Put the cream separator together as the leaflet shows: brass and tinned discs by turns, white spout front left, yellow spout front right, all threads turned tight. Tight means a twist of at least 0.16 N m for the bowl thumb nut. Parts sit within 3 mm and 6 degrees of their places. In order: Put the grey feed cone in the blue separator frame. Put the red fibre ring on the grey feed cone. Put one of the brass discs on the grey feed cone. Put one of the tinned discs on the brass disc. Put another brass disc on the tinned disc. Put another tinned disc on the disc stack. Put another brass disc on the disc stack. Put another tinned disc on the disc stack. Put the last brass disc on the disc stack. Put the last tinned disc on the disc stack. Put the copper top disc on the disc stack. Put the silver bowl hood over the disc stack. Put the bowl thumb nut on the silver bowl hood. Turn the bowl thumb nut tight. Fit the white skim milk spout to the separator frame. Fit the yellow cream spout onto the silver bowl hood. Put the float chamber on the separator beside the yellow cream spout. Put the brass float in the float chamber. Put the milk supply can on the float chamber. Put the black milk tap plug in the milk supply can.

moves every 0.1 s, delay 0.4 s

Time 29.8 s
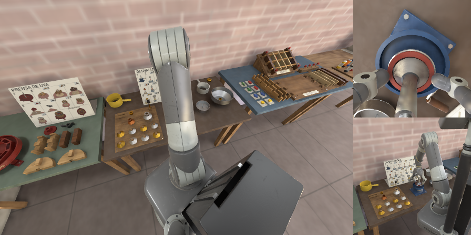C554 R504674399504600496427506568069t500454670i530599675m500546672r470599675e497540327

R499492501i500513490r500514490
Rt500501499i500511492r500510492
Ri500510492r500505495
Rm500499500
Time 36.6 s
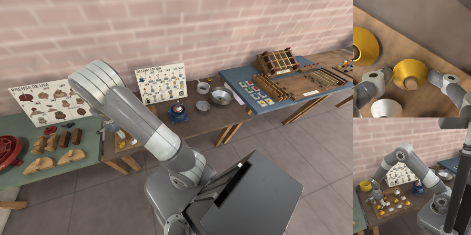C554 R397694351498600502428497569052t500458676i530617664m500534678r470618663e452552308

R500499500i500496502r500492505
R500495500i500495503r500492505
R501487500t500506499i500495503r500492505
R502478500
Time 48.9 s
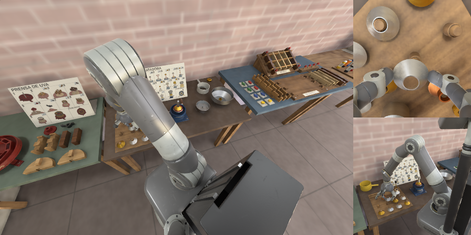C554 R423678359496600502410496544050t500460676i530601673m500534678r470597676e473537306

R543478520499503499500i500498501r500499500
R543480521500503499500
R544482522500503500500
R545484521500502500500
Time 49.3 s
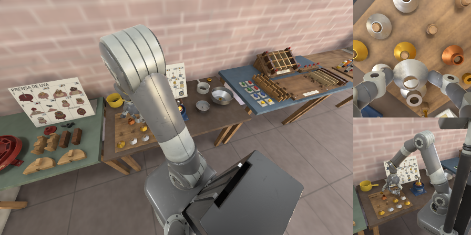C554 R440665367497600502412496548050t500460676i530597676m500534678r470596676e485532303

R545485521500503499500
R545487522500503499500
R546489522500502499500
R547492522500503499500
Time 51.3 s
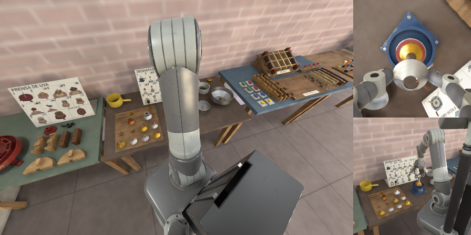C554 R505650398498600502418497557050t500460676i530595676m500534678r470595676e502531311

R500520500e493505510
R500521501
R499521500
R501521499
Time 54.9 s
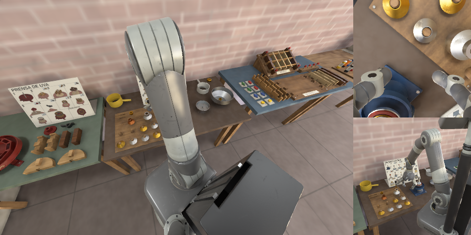C554 R468669374498600502418497557061t500457676i530623659m500542678r470624657e491531305

R456510471
R456509471
R456509471
R456510471e477507491
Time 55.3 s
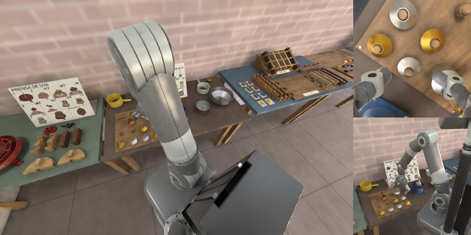C554 R448674361498600502418497557061t500457676i530623659m500542678r470624657e484532302

R456509470
R456509470500499500500
R457509472
R462508475
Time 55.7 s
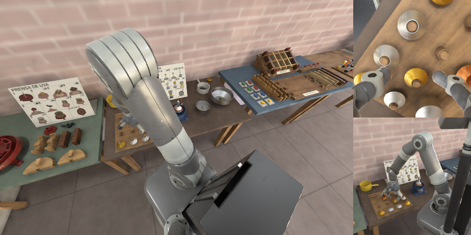C554 R429678348498600502418497558061t500457676i530623659m500542678r470624657e474534298

R469505479
R478503485
R486502491
R493501496
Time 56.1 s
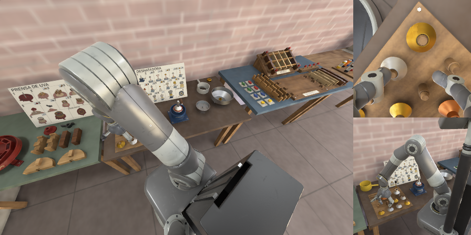C554 R411682335498600502418498557061t500457676i530623659m500542678r470625657e464539294

hold
hold
hold
R501503500
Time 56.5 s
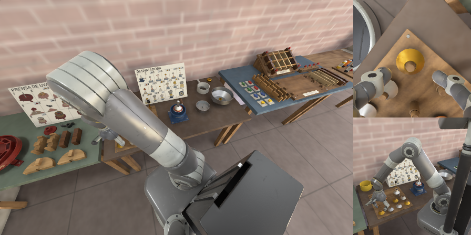C554 R403683331498600502418497557061t500457676i530623659m500542678r470625657e460541293

R501507499
R501512499
R501517500
R500520500
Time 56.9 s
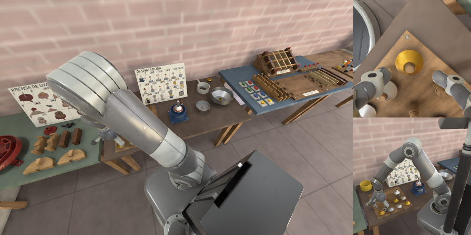C554 R403683331498600502418497557061t500457676i530623659m500542678r470625657e460541293

R500519500
R500514500
R500509500500500501500
hold
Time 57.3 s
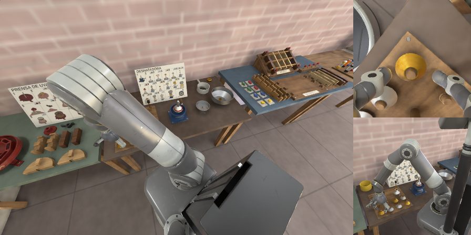C554 R404690330498600502418497557061t500457676i530623659m500542678r470625657e456544295

hold
Rt500505500i500502498m500495500
hold
Rm500495500
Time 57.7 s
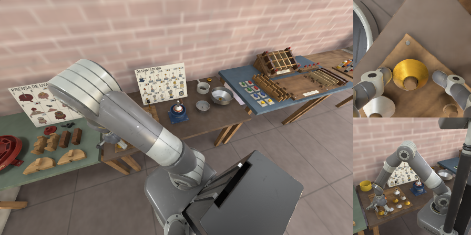C554 R404694330497600502418497557062t500456676i530623659m500542678r470625657e454546296

R500501500t500505500m500495500
Rt500505500m500495500
Rm500499500
Rt500502500i500502498m500496499r500499501
Rt500505499i500499501m500491498r500493506
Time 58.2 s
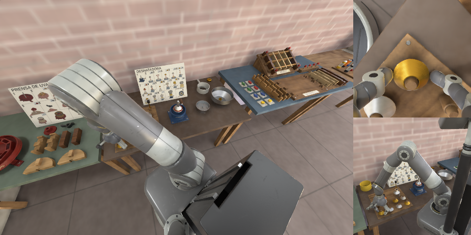C554 R404694330498600501418497557054t500459676i530622660m500537678r470625657e454546296

Rt500506499i500494505m500490498
Rt500507499i500491507r500492506
Ri500491507m500491498r500492506
Ri500493505r500492506
Ri500494504r500492505
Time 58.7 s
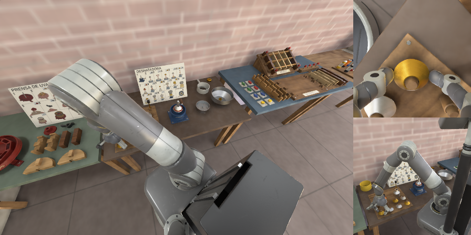C554 R404694330498600501418497557051t500460676i530620661m500534678r470620661e454546296

R499499500r500492505
R499496500i500495503r500492505
R501489501i500495503r500492505
R502480501i500495503r500492505
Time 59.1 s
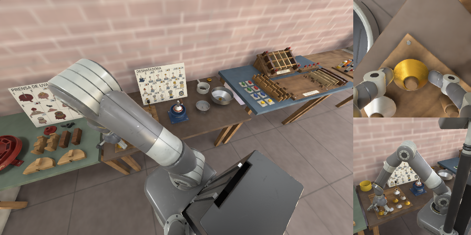C554 R404694330498600501418497557051t500460676i530611668m500534678r470612667e454546296

R506473504i500496502r500493504
R513469508500502500500
R522467514500504500500i500497501
R529468520500505499500i500497501
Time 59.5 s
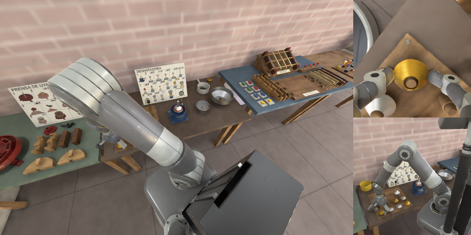C554 R404691331497600502418497557050t500460676i530605672m500534678r470603673e457543295

R534471523500507499500i500496502
R537474525499508499500i500495502
R540476526499508499500
R540479527500508499500
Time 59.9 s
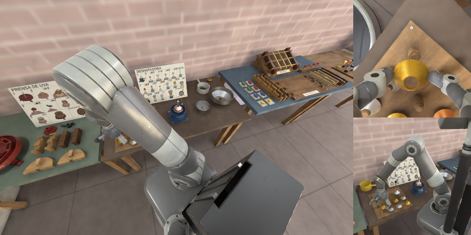C554 R413675336497600502421496561050t500460676i530600674m500534678r470597676e470535293

R541481527500508499500
R541483527500508499500
R542484528500509499500
R542485528500509499500
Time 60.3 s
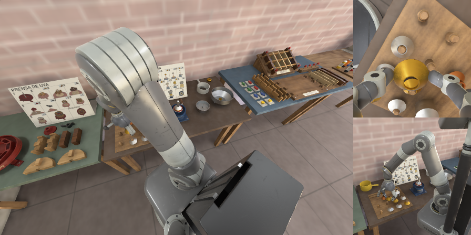C554 R428666346497600502428496569050t500460676i530596676m500534678r470597676e483530292

R542487528500508499500
R542488529500508500500
R543489529500508500500
R543490529500508499500
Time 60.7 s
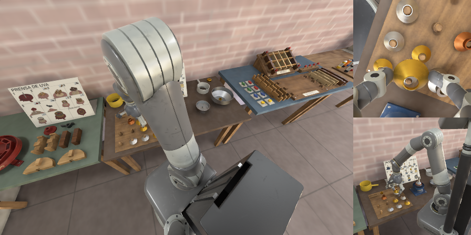C554 R446658358498600502437497578050t500460676i530595676m500534678r470597676e492527292

R543491529500508499500
R543493528500508499500e498502510
R543494528500508499500
R542496529500508499500
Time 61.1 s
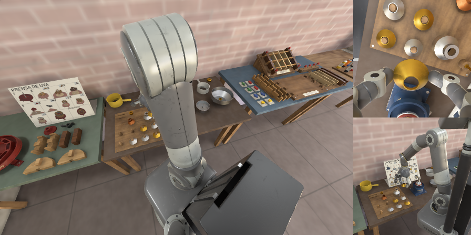C554 R467652373498600502448497586050t500460676i530595676m500534678r470597676e496527295

R542498528500508500500
R539499526501506500500
R532500521501504499500
R525501516
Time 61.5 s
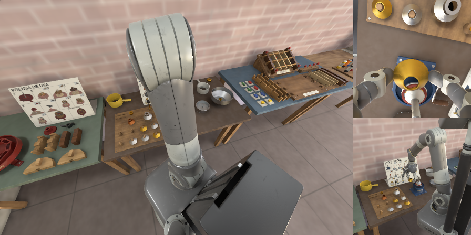C554 R484650384498600502458497591050t500460676i530595676m500534678r470597676e496529301

R518501512
R513501509
R508500505
R503500502
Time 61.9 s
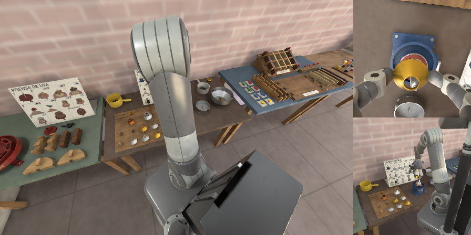C554 R500650394499600502465497594050t500460676i530595676m500534678r470597676e495531308

hold
hold
R500503501
R499507501
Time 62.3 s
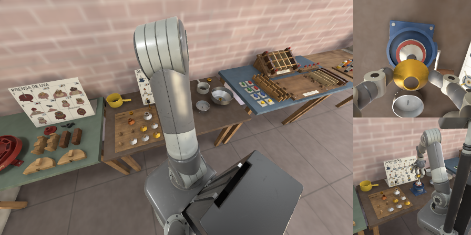C554 R505650398499600503465497594050t500460676i530595676m500534678r470597676e495532310

R499513501
R499517500
R500520500
R500521500
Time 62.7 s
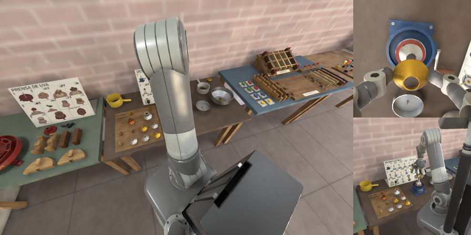C554 R505651398499600503465497594050t500460676i530595676m500534678r470597676e495532311

R500522500
R500521500
R500520500
R500519500
